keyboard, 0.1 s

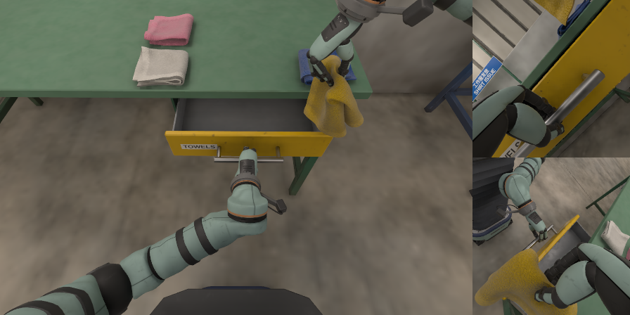R 182 300 353, 42 91 0, -91 42 0, 7, tips 12 22 105, 18 41 105, 4 42 106. L 31 533 309, -1 85 52, 0 52 -85, 0, tips 14 -34 103, 19 -45 105, 5 -44 105. Base. Head 0 45. Camera 1252, 0 86 51, 100 0 0

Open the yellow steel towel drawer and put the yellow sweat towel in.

R> x7 L> a1 s4
